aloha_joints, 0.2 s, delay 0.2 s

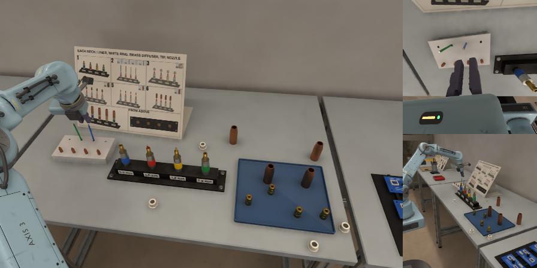R joints -45 52 -45 69 18 67 161, 689 251 145, 28 1 -96, 3 -100 0, 12. Torso joints 506. Base. Camera 48 -173 717, 71 6 -70, 6 -100 -3
[-0.784, 0.906, -0.783, 1.199, 0.307, 1.163, 2.816, 0.17, 0.506, 0.000, 0.000, 0.000]

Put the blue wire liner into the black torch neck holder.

[-0.781, 0.933, -0.779, 1.157, 0.305, 1.181, 2.827, 0.17, 0.506, 0.000, 0.000, 0.000]
